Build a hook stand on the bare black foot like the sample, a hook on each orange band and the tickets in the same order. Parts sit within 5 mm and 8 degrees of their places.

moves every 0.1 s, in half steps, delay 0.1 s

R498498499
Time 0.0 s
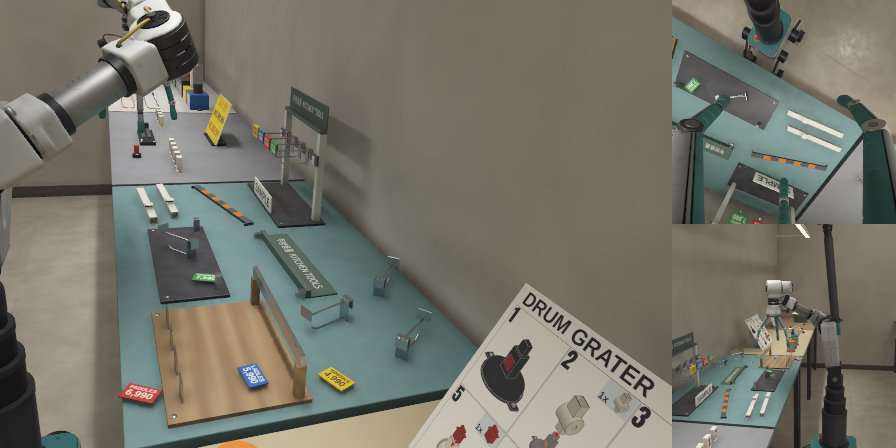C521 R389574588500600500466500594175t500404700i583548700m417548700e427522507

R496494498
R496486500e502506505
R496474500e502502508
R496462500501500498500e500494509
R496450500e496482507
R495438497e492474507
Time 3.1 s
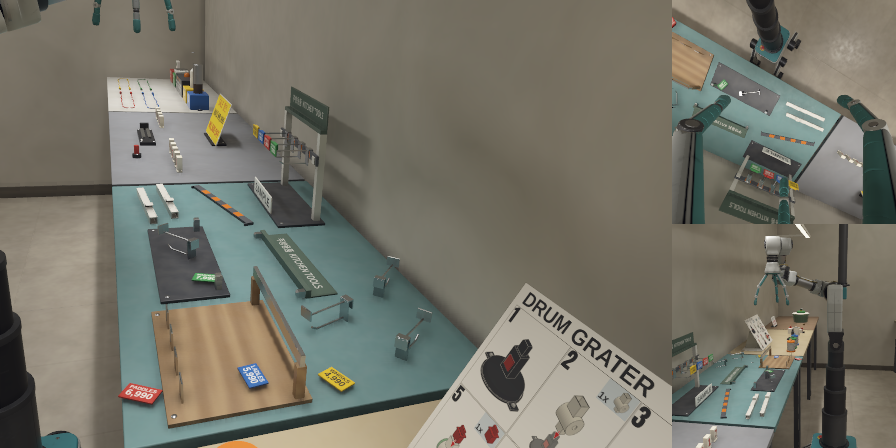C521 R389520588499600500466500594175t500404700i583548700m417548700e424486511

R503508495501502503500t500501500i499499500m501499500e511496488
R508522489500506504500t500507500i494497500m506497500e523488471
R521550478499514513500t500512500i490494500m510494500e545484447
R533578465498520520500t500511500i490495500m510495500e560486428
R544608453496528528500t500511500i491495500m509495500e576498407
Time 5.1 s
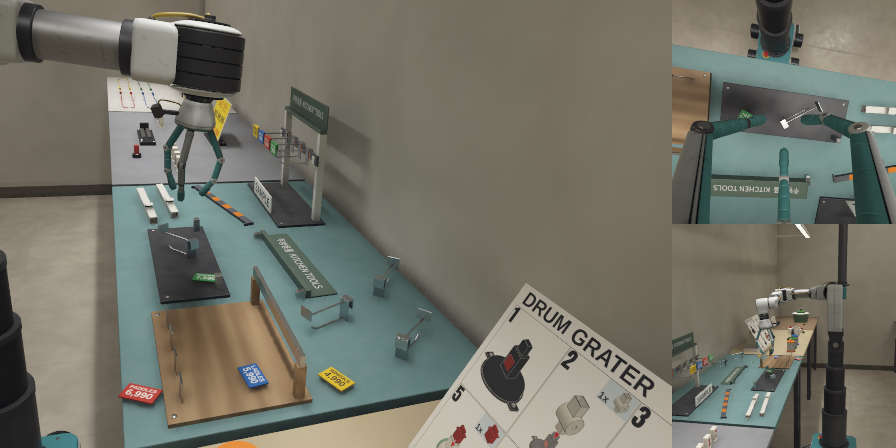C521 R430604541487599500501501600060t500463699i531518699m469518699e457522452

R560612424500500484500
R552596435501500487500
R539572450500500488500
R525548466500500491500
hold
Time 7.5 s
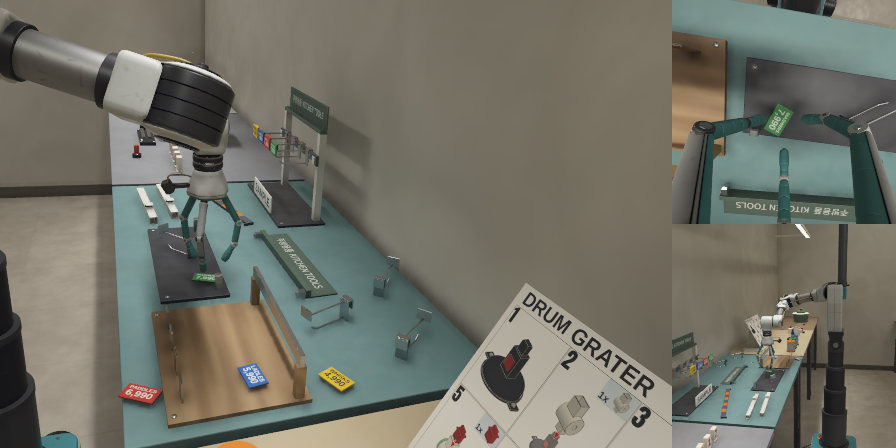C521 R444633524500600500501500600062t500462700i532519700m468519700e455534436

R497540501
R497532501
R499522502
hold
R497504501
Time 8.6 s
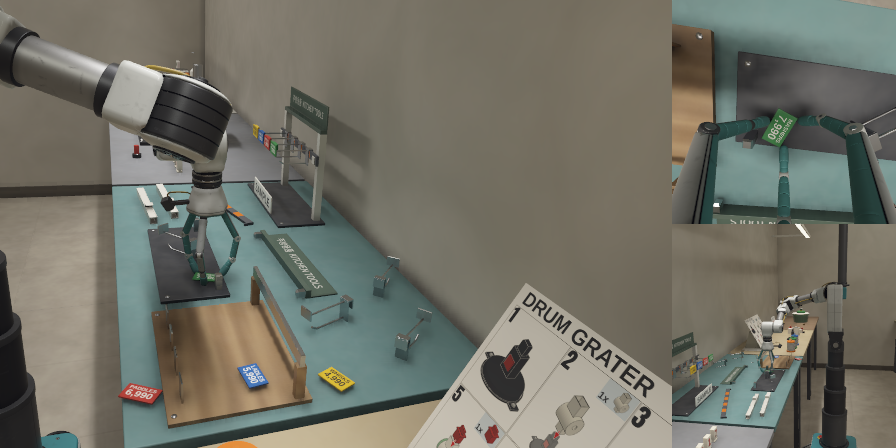C521 R444641524501600501502499600046t500471700i525515700m475515700e454539437

Rt500506497i495494497m505494497
Rt500510496i490491495m510491495
Rt500511497
Rt500512497i490492497m510493497
Ri493493498m507493498
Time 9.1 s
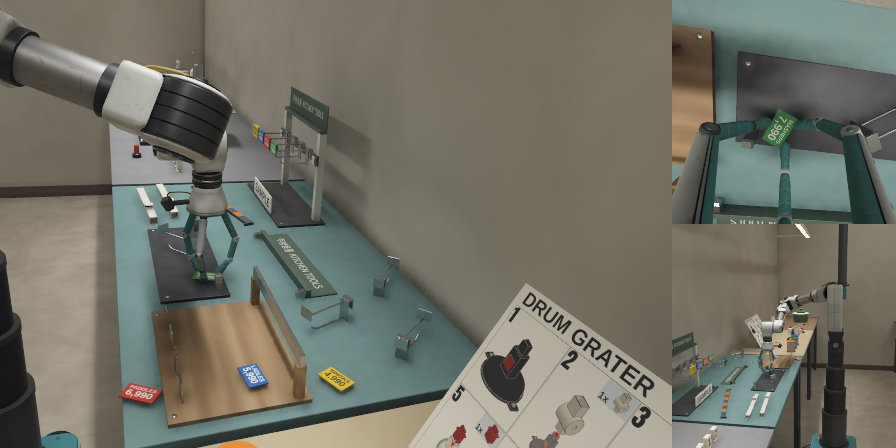C521 R444641523501600501502499600036t500472699i518513698m482513698e454539437

Ri495493499m505492499
Ri496492499m503491499
Ri493492498m507493498
hold
hold
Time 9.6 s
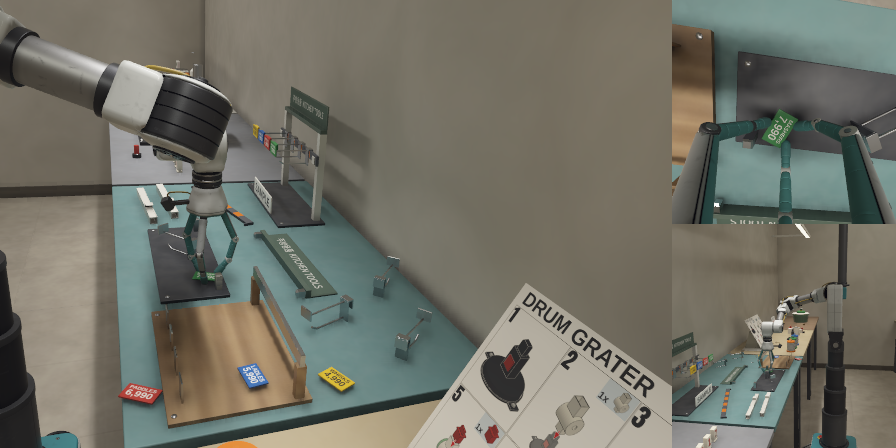C521 R444641524501600501502499600033t500472699i516513698m484513698e454539437

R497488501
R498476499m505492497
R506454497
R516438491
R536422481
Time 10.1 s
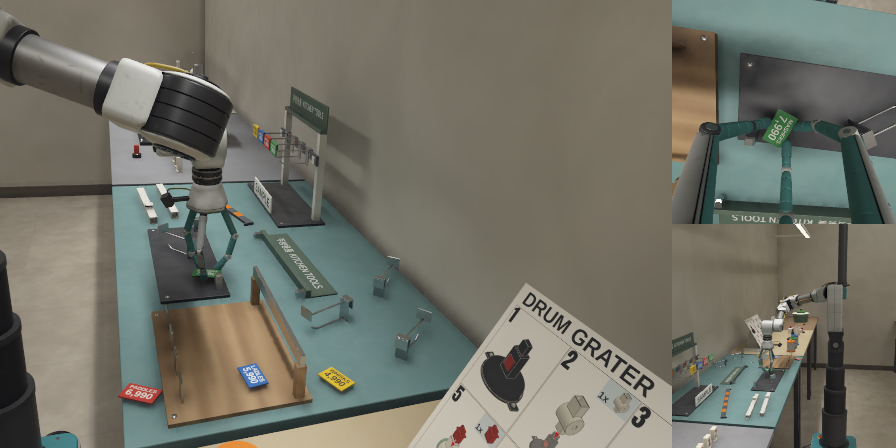C521 R445637523501600501502499600032t500472699i515513698m485513697e455535436

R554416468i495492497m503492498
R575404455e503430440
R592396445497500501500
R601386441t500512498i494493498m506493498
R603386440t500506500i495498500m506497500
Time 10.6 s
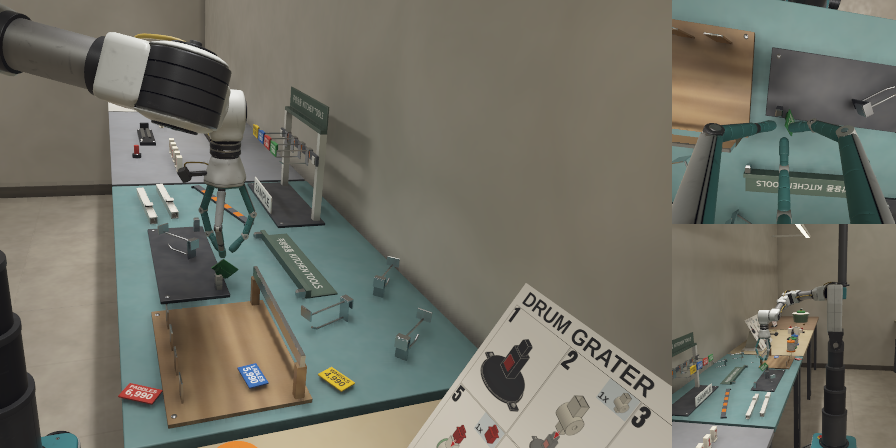C521 R457621516501600501502499600017t500482696i511506695m488506696e456525427

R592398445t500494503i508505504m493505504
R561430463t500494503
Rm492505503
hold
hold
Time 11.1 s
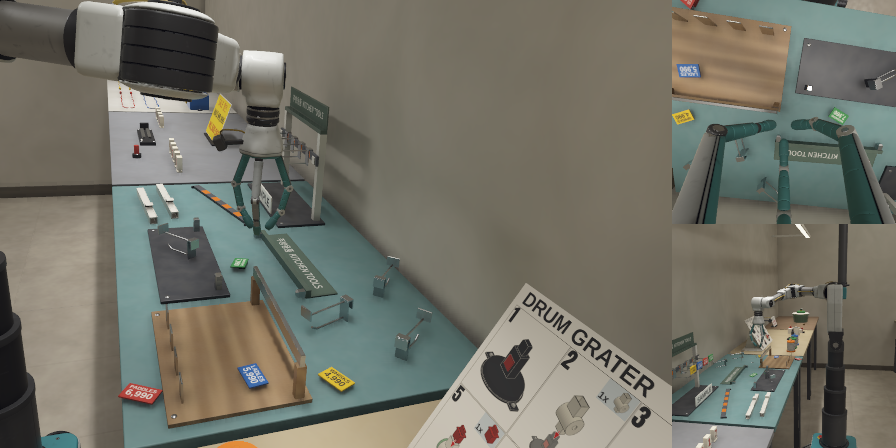C521 R473603506500600500502500600028t500480699i518510699m482510699e454515418

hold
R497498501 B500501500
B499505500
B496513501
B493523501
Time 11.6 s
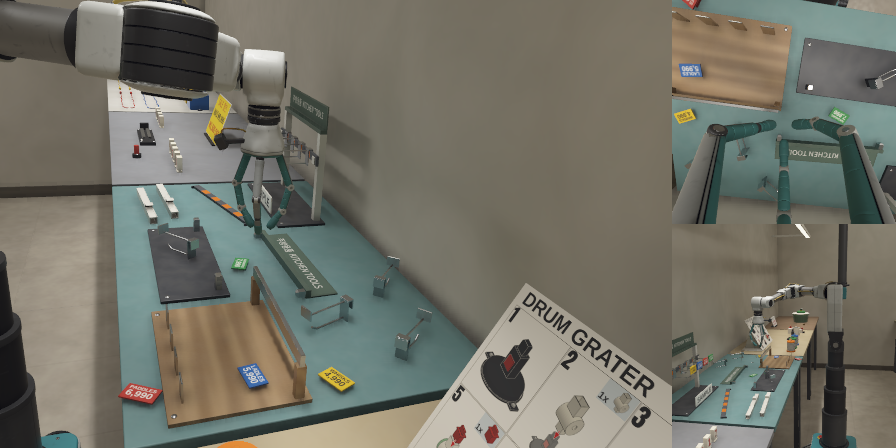C521 R473603507500600500502500600028t500480699i518510699m482510700e453515420

B491532501
B489540502
B487547502
B485553502
B484558502
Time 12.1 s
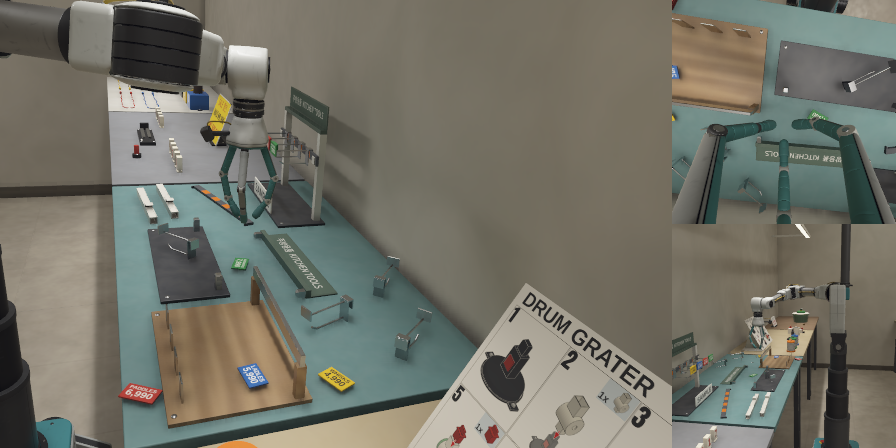C521 R463603522500600500501500600028t500480699i518510699m482510700e445515435

B483563503
B481567503
B480570503
B480571503
B480572503
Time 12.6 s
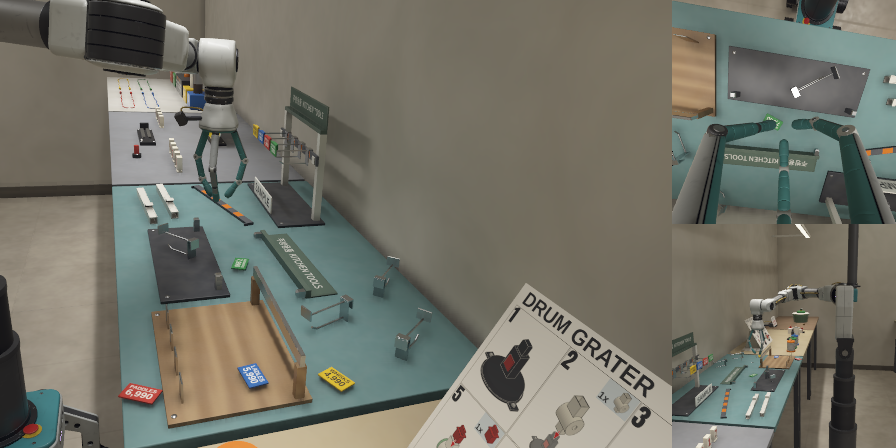C521 R443603551500600500500500600028t500480699i518510699m482510700e425515463

B480572503
B480570503
B481567503
B482563503
B484558503
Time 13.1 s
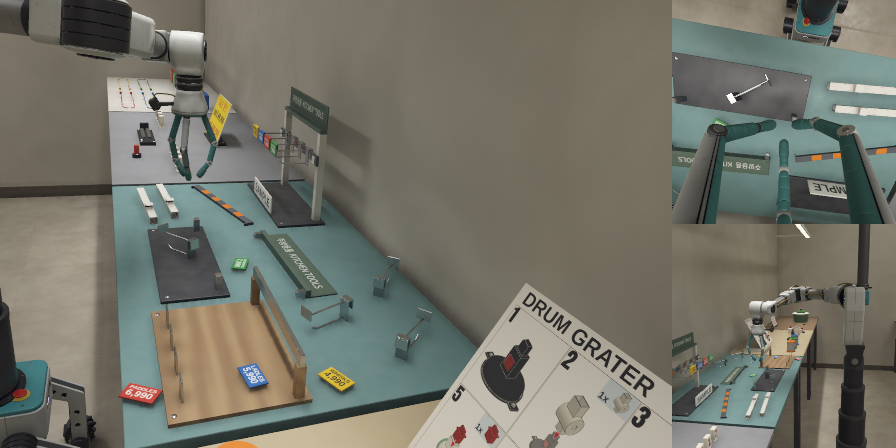C521 R420603582500600500499500600028t500480699i518510699m482510700e403515493

B486552502
B487546502
B489539502
B492531502
B494522501
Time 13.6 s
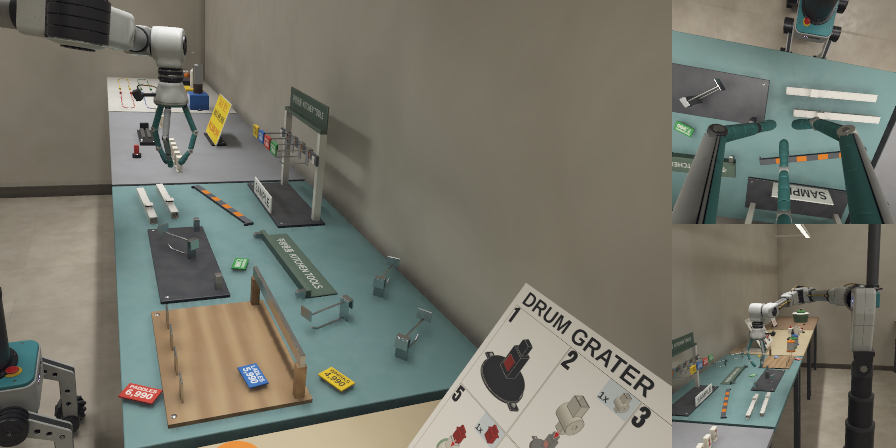C521 R403603605500600500498500600028t500480699i518510699m482510700e387515515

B496513500
hold
hold
hold
hold
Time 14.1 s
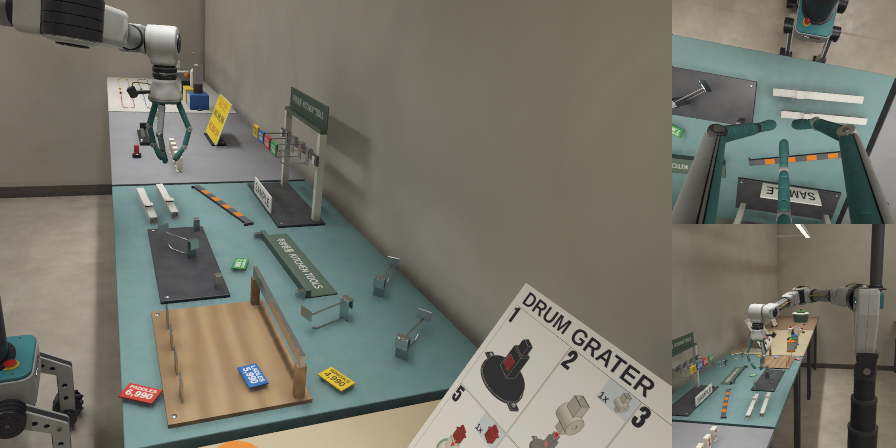C521 R399603610501600500498500600028t500480699i518510699m482510700e383515520

hold
hold
hold
hold
hold
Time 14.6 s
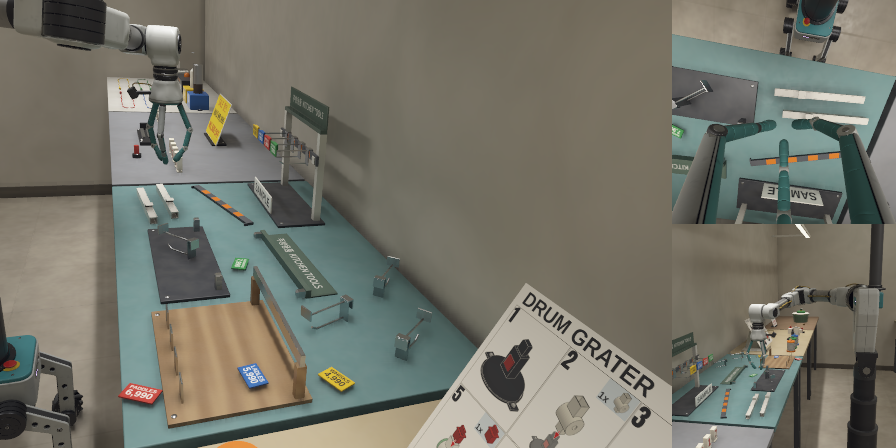C521 R399603610500600500498500600028t500480699i518510699m482510700e384515521

hold
R494498503500492500500t500498500i501501500m499501500
R491500509500484500500t500493500i506504500m494504500
R482504515500466500500t500491500i507504500m492504500
R476508523500448500500m494503500
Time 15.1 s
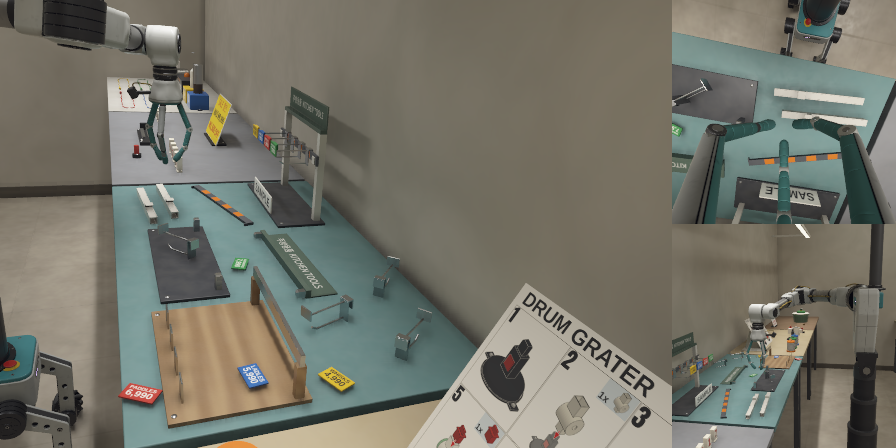C521 R399603610500600500495500600033t500477699i520511699m480511700e384515521

R468510533500426500500
R463512539500410500500
R459514541500402500500e507502538
R456516542500398500500
R456516542498396499500
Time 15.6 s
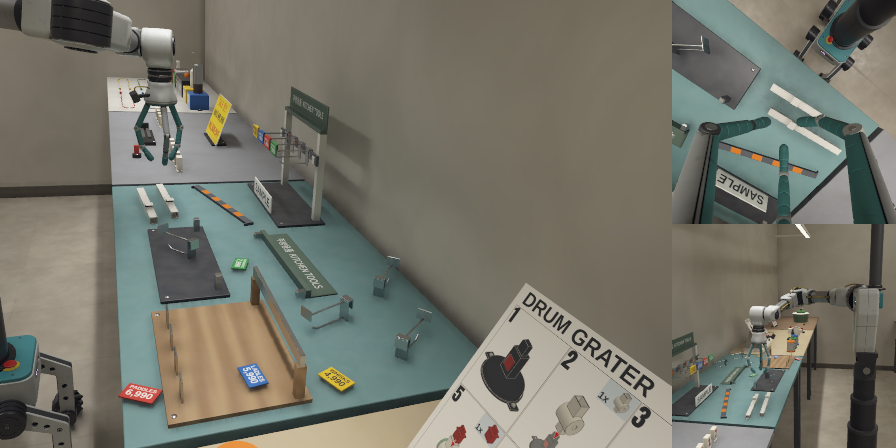C521 R392606617500600500441500581046t500470699i525514699m474514700e385516528

R455520541500394500500
R456530539500394500500
R458544531500396500500e502516533
R460564524500396500500
R463582514500398500500
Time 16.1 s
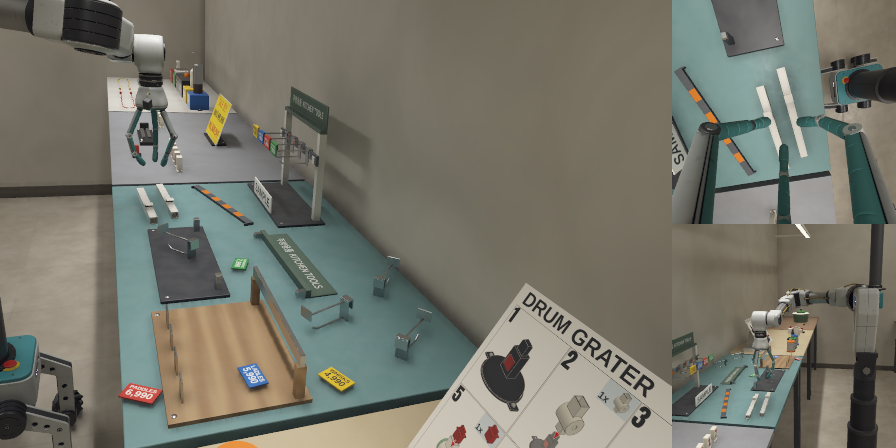C521 R385611624500600500404500527046t500470699i525514699m474514700e386518535

R467588507500408500500
R472584501500420500500
R479566497500442500500
R485546499500460500500
R491524500500478500500
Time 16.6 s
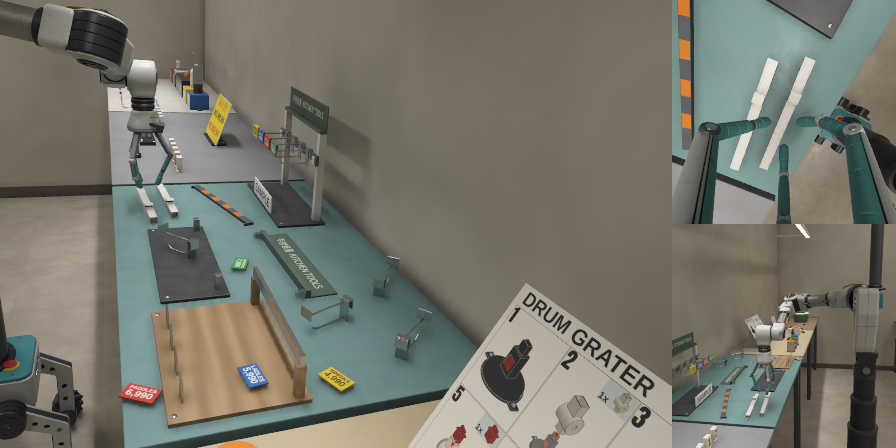C521 R378629626500600499407500463046t500470699i525514699m474514700e385527540

hold
R496502500
hold
hold
R497506501
R497518501501500498500
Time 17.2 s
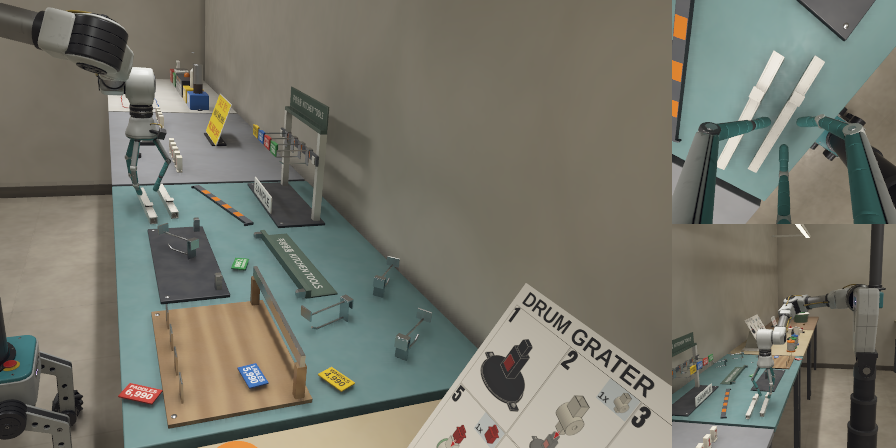C521 R378631625500600499410500456046t500470699i525514699m474514700e385527540

R496534500
R496544500501498498500
R497546501
R497544501e497518505
R497534501e498512504
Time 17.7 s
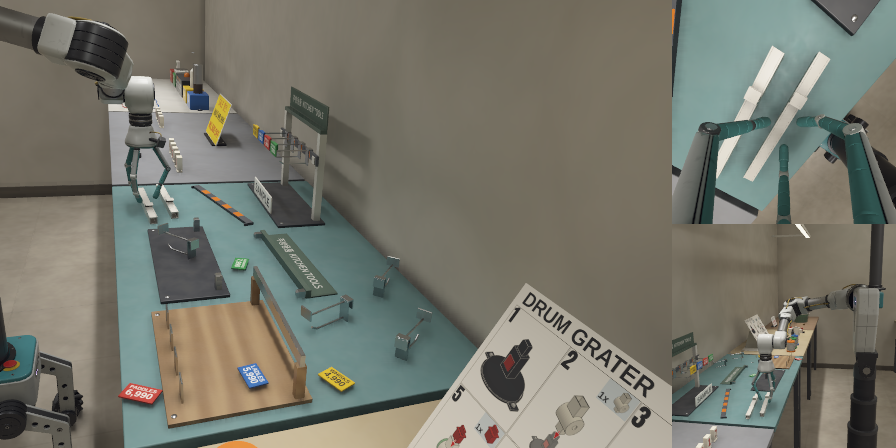C521 R378639625500600500410500456046t500470699i525514699m474514700e384532541

R497524501e498510499
hold
hold
hold
Rt500502500i498499500m503499500
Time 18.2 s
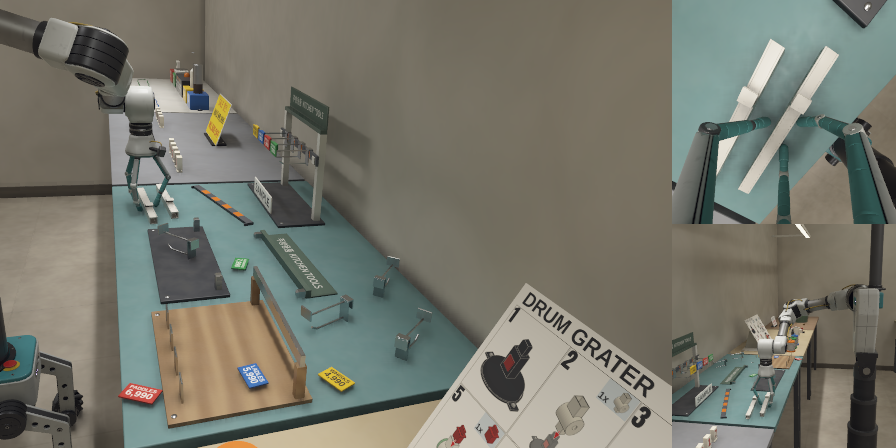C521 R378643625501600500410501455046t500470699i525514699m474514700e384534542

Rt500508500i493496500m508496500
Rt500512500i490494500m511494500
Rt500512500i490494500m510494500
Rt500504499i495497499m506496498
Rt500514494i484490493m516489492
Rt500524489i473482486m527482485
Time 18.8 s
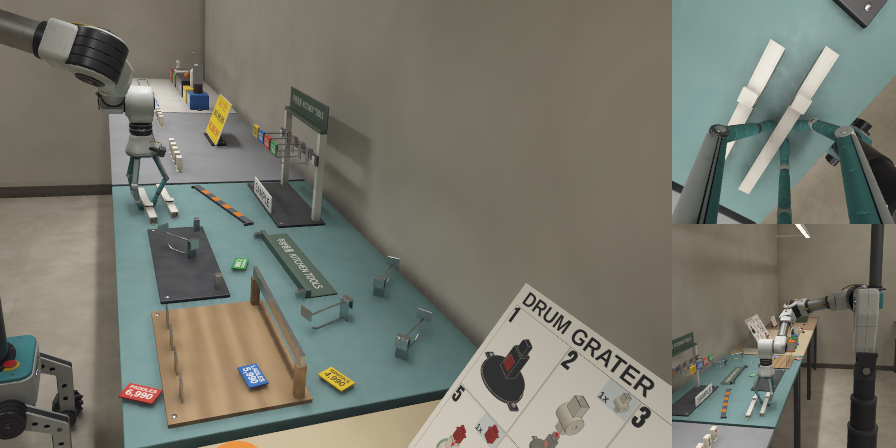C521 R378643625501600500410501455023t500480700i514510699m486509699e384534542

Rt500529488i473481485m527481485
Rt500528489i477482487m524481487
hold
Ri478481487
hold
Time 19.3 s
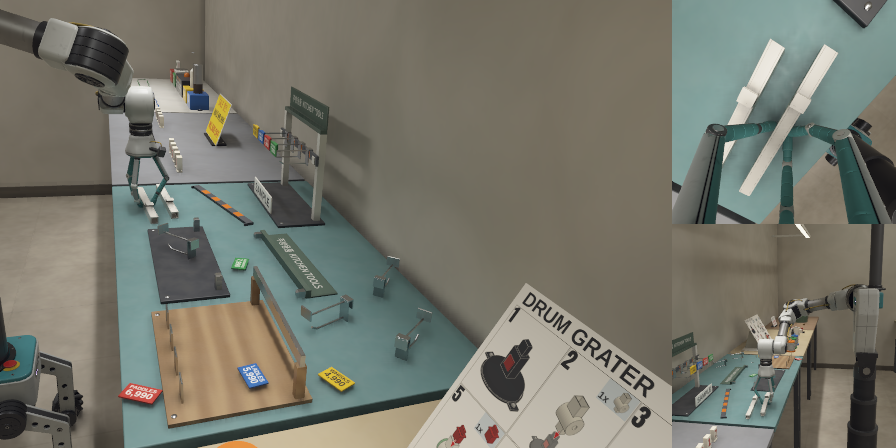C521 R378643625501600500410501455012t500482698i505508695m496509695e384534542

hold
R497488501
R497476501500498500500
R503458495504496497500
R509446487508490493500
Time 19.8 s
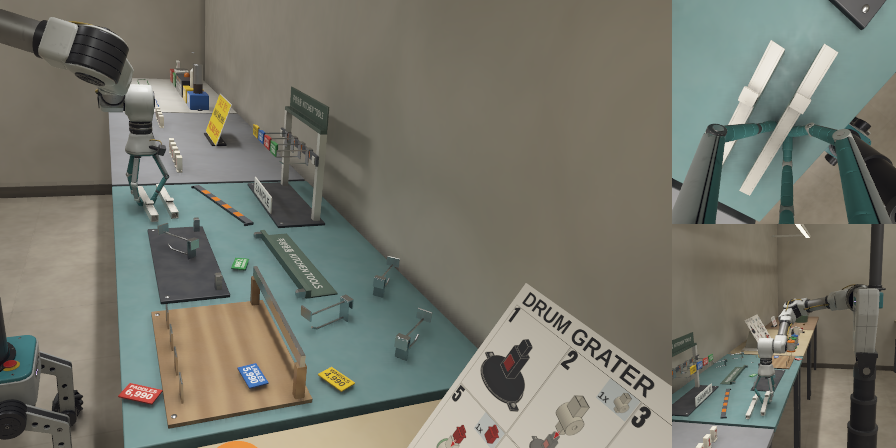C521 R378641625501600500411501455012t500482698i505508695m497509695e384533541

R523440471515480485500
R537440454522470476500
R550442434529460464500
R561440422532452454500
R566438413534448446500
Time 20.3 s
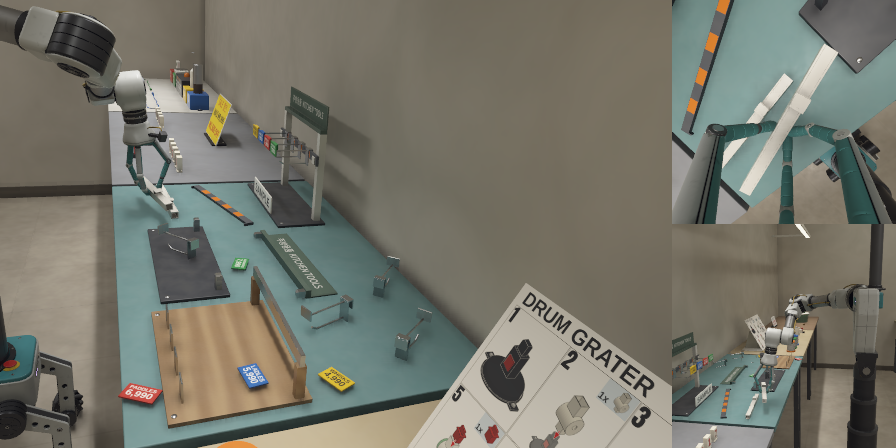C521 R387629617517597518425525439012t500482698i505508695m497509695e382527518

R569438412533446440500
R570438413530448437500
R572440414526450432500m521480487
R571440416522454427500
R568444418516458425500
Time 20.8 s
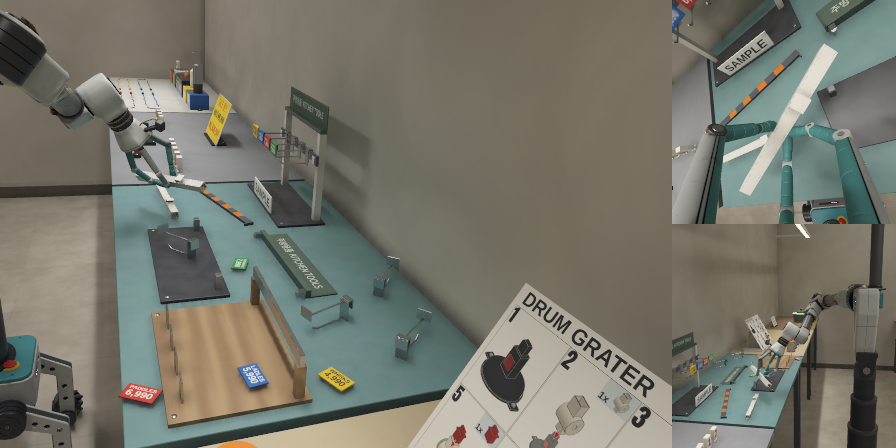C521 R405615601544576548470563428012t500482698i505508695m497509695e364527482

R560452428508464420500
R548460442500470418500
R536474460487478415500
R524480477478486415500
R516484491471494416500e514536524
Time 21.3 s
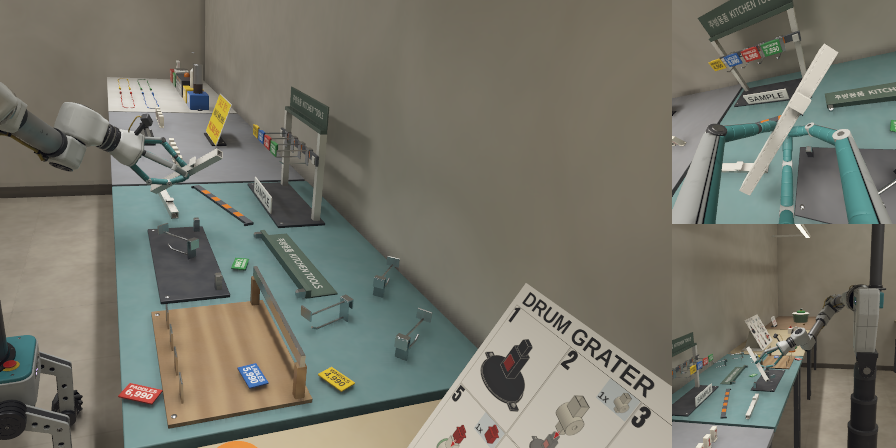C521 R417606589568545558522563425012t500482698i505508695m497509695e351532470

R513486498467502415500
R512486500462508415500
R512488500460514419500
R509490500462516429500
R509492500466518441500
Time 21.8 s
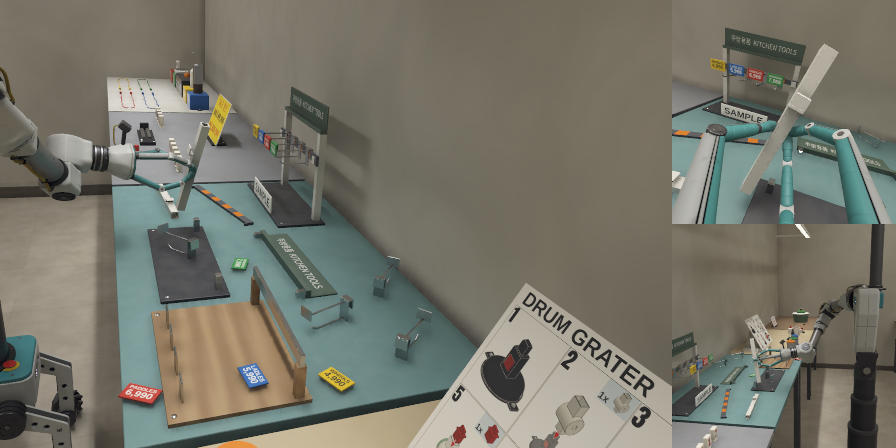C521 R422602587588512546544520412012t500482698i504508695m496508695e357543480

R506492501473514458500
R504494500481510472500m521479486
R500494500490506485500
hold
R497496501499502497500
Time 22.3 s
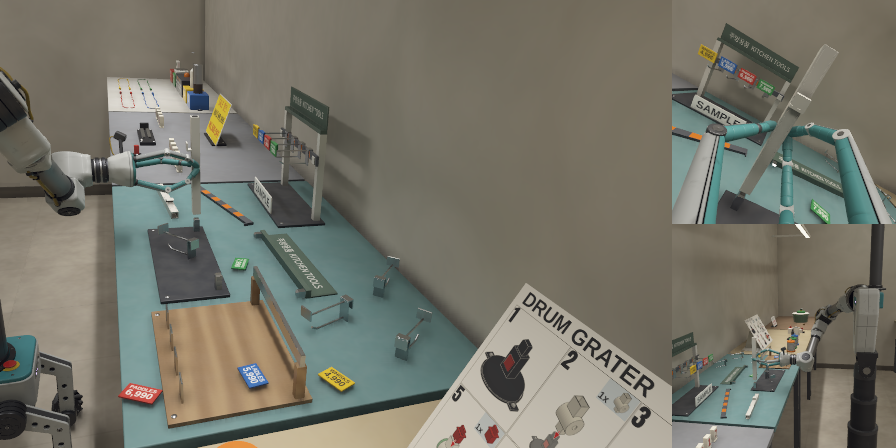C521 R423601587592499539539500408012t500481698i504508695m496508695e360549486

hold
hold
hold
R499500502
R499504502501500503500
R499508502
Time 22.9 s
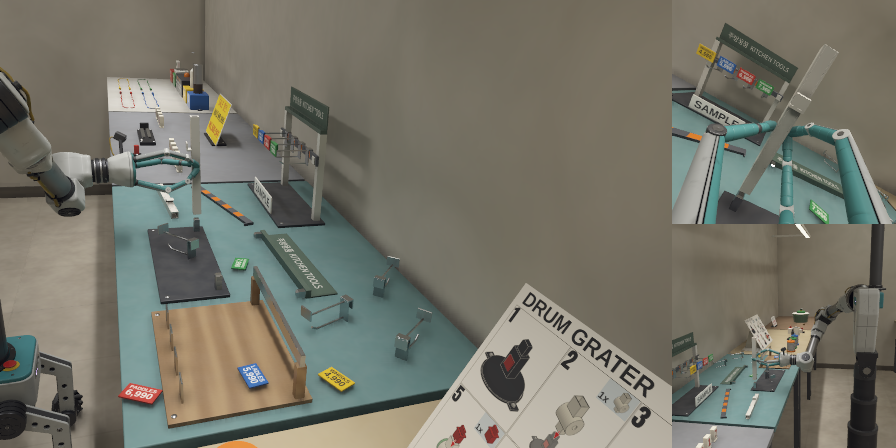C521 R423601587592499539539500408012t500481698i504508695m496508695e360549487

R499512502500502504500
R499514502
R496516503
R496522503e504506509
R496526503
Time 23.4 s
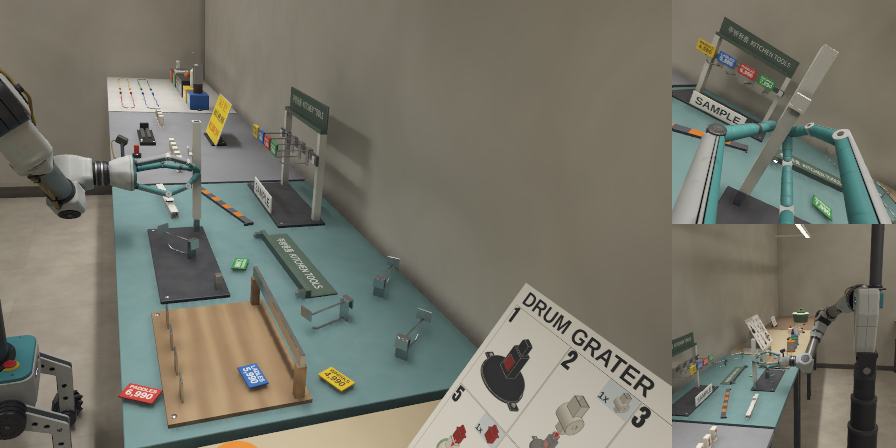C521 R424605587592501538538501408012t500481698i504508695m496508695e360551488

R497532501
R497536501
R496534500
R496526503
R496514503
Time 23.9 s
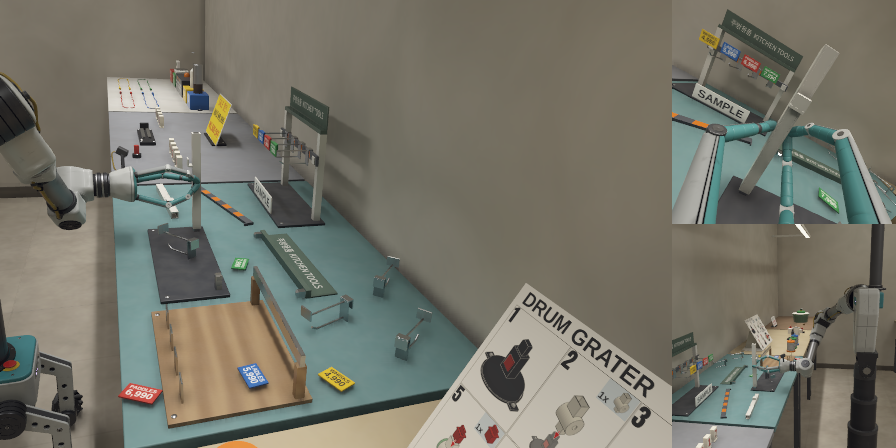C521 R424611587592501538538501408012t500481698i504508695m496508695e360554490

hold
hold
hold
R497500501
R497502501
R497504501
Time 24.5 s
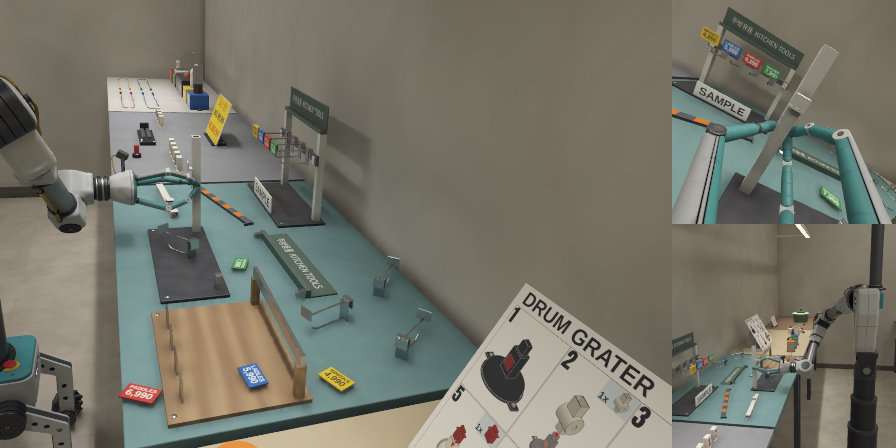C521 R424613587592501538538501408012t500481698i504508695m496508695e360555491

R497506501
Ri479480488m521478487
Ri478482487
Rm522481487
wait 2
Rt500514495i488490494m511490494
Rt500499500i499500500m500499500
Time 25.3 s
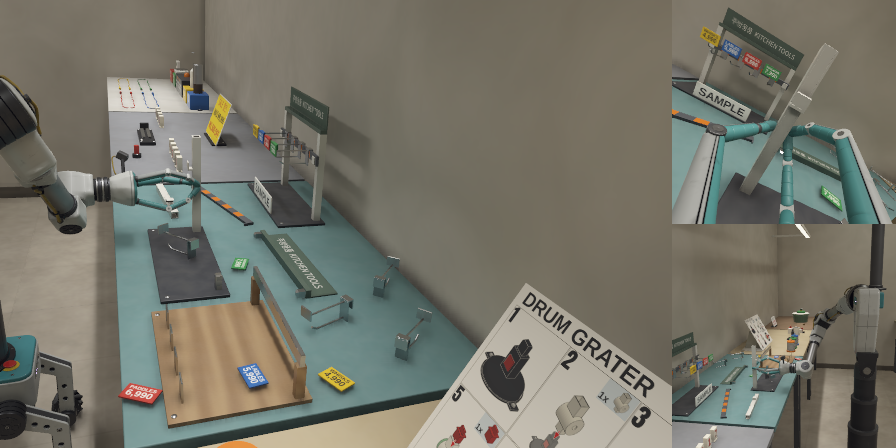C521 R424613587592500538538501408012t500481698i505508695m497508695e360555492

Ri501500500m499500500
R497504501t500499500i501501500m498501500
Rt500499500i501501500m498501500
Rt500498500i501501500m498501500
Rt500493500i511504501m487504502
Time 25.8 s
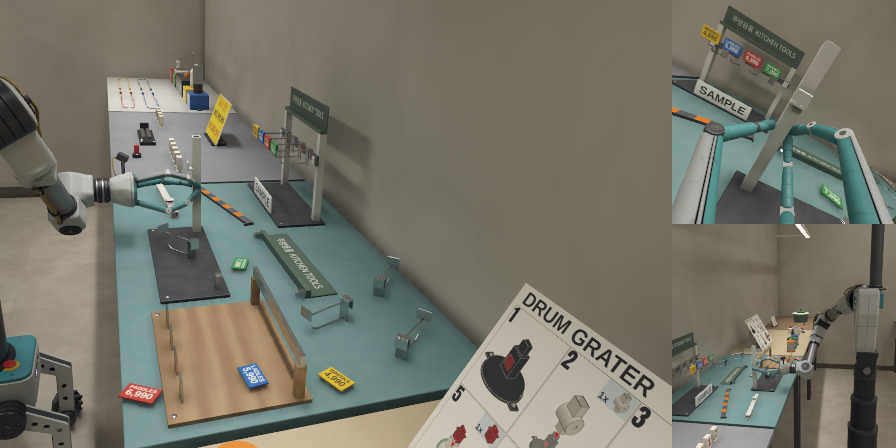C521 R424614587592501538538501408018t500478698i508510696m494510696e360555492

Rt500493501i513503502m485504503
Rt500496501i512502503m487503503
Rt500501501i506501502m493501502
R489496499i503501501
R477496492t500501500
